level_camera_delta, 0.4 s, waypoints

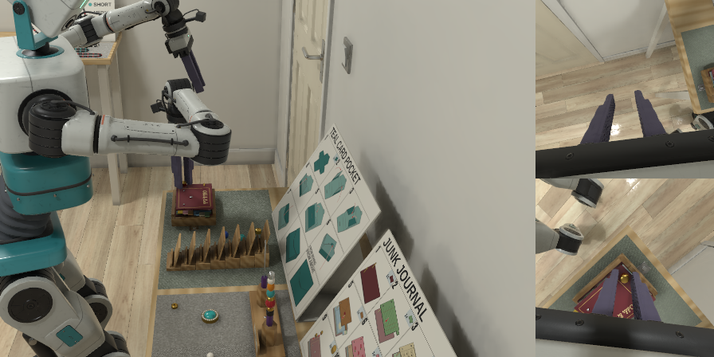R -209 803 1448, 0 100 0, 71 0 71, 23. L -189 636 1742, 34 94 1, 1 0 -100, 36. Base. Camera 865, 1 48 88, 100 -2 0

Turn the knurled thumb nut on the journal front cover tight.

R500499500500398501500 B500500500
